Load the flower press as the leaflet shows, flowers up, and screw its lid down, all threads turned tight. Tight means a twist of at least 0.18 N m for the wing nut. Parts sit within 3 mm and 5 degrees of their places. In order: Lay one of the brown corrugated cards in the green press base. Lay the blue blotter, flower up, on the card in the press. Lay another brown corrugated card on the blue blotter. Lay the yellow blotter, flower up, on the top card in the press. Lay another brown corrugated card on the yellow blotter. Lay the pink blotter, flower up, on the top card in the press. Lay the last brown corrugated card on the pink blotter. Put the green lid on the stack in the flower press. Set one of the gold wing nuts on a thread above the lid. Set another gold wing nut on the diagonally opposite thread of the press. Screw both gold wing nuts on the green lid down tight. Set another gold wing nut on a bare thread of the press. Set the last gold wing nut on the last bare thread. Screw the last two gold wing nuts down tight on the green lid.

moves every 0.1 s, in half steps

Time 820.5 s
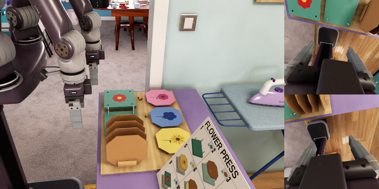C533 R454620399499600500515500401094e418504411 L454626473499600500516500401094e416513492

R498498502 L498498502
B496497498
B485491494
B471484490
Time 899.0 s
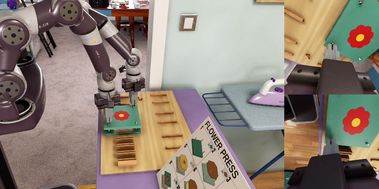C533 R469667453500600500590500544002e443547436 L494667488500600499412500453002e440565492

hold
hold
R498496500
R498496498
R498498498 L498500500
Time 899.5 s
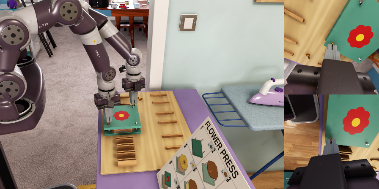C533 R469666453500600500590500544002e442546436 L494667488500600499412500453002e440565492

R498502498
R498506500 L498504500
R498506500 L498506500
hold
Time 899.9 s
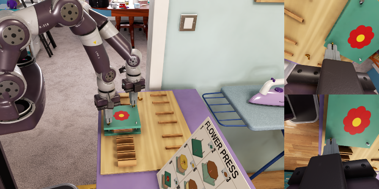C533 R469668453500600500590500544002e443547436 L494668488500600499412500453002e440566492

hold
hold
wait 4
R496496498500550500500 L500496500500548498500
R496496498500600500500 L502496500500598498500
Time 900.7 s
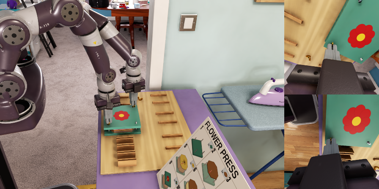C533 R469668453500600500595500531002e443547436 L494668488500600499406500465002e441566492

R498498500500618500500 L502496502502618500500
R498498500500618500500 L502496502502618498500
R496498500502620500500 L502496500500620498500
R496498500502604500536 L502496498502604500536
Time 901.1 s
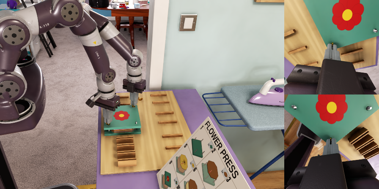C533 R469668453500600500584500446002e443547437 L495668488500600499414500551002e441567492

R496498500500520500500 L500498498502522500500
R498500500500430500500 L496498498500430498500
R498502500500388500500 L494500498500388498500
R498502500500382500500 L496498498500382500500
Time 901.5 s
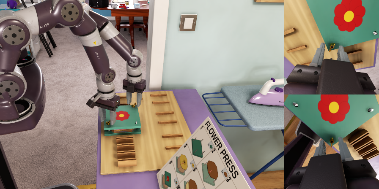C533 R469668453500600500596500470038e443547437 L495668488500600500403500526038e441567492

R498500500498382500500 L496498498498382500500
R498500500498380498500 L496500498500380500500
R498500500500380498500 L496500498500378500500
R498500500500380500500 L496498498500380500500
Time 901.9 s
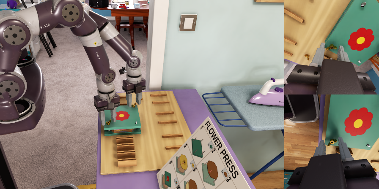C533 R469669453500600500583500555038e444548437 L495669487500600500419500441038e441567491

R498498500500380500500 L496496500498380500500
R498498500500380498500 L498498500498380500500
R498498500500382498500 L498500500500382500500
R498498500498396498462 L498498500500398500462
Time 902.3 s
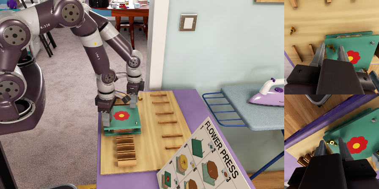C533 R469669453500600500509500600038e444548437 L495669487500600501496501400038e441567491

R498498500500480500500 L498498500500480500500
R498498500502568500500 L498498500500568500500
R498498500500612500500 L498498500500612500500
R498498500500618502500 L498498500500618500500
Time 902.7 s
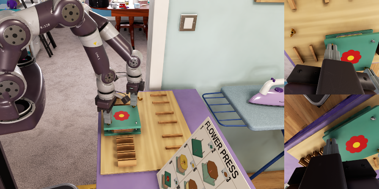C533 R469669453500600500534500594002e444548437 L495668487500600500469500405002e441567491

R498498500500620500500 L498498500500620500500
R498498500500620500500 L498498500502620498500
R498498500502620500500 L498498502502620498500
R498498498502620500500 L498498502502620500500
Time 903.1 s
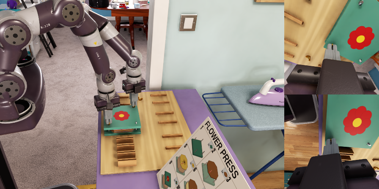C533 R469669453501600500595499531002e444548437 L495668487500600500406500465002e440567491

R498498498502618502500 L498498500502618500500
R496498500502620502500 L498498502502620500500
R496498500502618500500 L498500502502618500500
R496498500502604500536 L498498502502602498536
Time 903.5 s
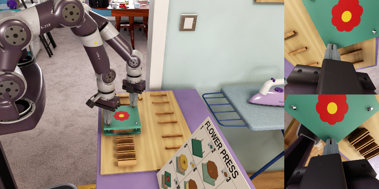C533 R469669453500600499584499446002e444548437 L495668487499600500414500551002e441567491

R496498500500522500500 L498498502500520498500
R496498500500432500500 L498500500500432500500
R498498500500388500500 L498498500500390500500
R500500500500380500500 L498498500500380500500
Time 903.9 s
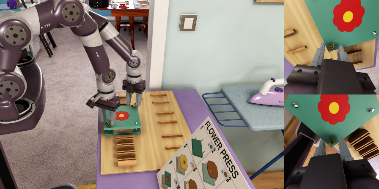C533 R469669453500600499595500470038e444548437 L495669487500600500404500527038e441567491

R498500500500380500500 L498498500500378500500
R498498500500382498500 L498498500500382500500
R498498500500380498500 L496498500500380500500
R498498500500380500500 L496498500500380500500
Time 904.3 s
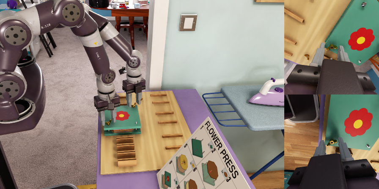C533 R469669453500600500583500556038e444548437 L495669487500600500420500440038e440567491

R498498500498382500500 L498498500498382500500
R498498500500380498500 L498498500498380500500
R498498500500380498500 L498498500500382500500
R498498500500398498462 L498498500500398500462
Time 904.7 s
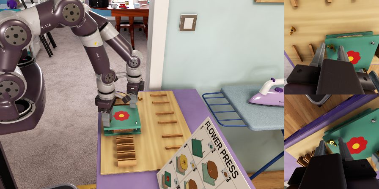C533 R469669453500600500507500600038e444548437 L495669487500600501496501400038e441568491

R498498500500482500500 L498498500500480500500
R498498500500570500500 L498498500500570500500
R498498500500610500500 L498500500500612498500
R498500498500620500500 L498500500500622498500
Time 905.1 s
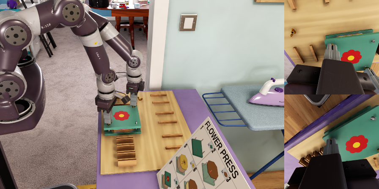C533 R469669453500600500535500594002e444548437 L495668487500600500469500405002e440568491

R498500498502620500500 L498500500502620500500
R498500498502620502500 L498500500502618500500
R498500498500620502500 L498500500502620500500
R496500498500618502500 L498500500502618500500
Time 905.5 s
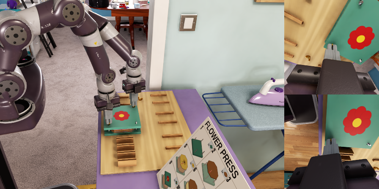C533 R469669453500600500595500531002e444548437 L495669487500600500406500465002e440568491

R496500498502620500500 L498500500502618500500
R496500498502620500500 L498500500502620500500
R496500498502618502500 L498500500502618498500
R496500498502610502500 L498500500502610498500
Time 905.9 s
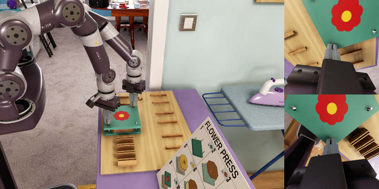C533 R469669453500600500584499445002e444548437 L495669487500600499414500551002e440568492

R496500498502570500500 L498500500502570498500
R496500498500526500500 L498500500502526500500
hold
hold
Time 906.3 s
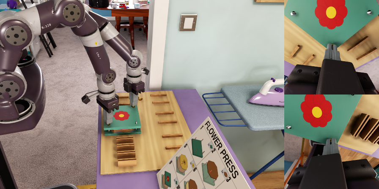C533 R469669453500600500562500422002e444548437 L495669487499600500434500575002e440568491

R496500498500448500536 L498500500500450498536
R496500498500398500500 L498500500500400498500
R496498498498382500500 L498500500500380500500
R498498500498382498500 L498500500500380500500
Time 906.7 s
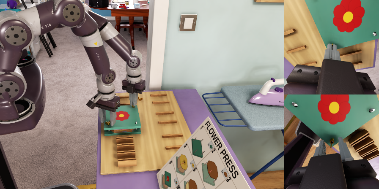C533 R469669453500600500596500471038e444548437 L495669487500600500403500526002e440568492

R498498502500382498500 L498500500500382500500
R498498500500382500500 L498500500500382500500
R500498500500382500500 L498498500500382500500
R498498500500380498500 L498496500498378500500
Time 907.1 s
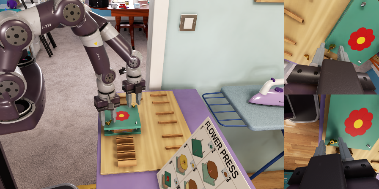C533 R469669453500600500583500556038e444548437 L495669487500600500419500441038e440568491

R498498500500382498500 L498496500498382498500
R498498500498380498500 L498498500500380500500
R498498500498382498500 L498498500500382500500
R498500500500396500462 L498498500500398500462
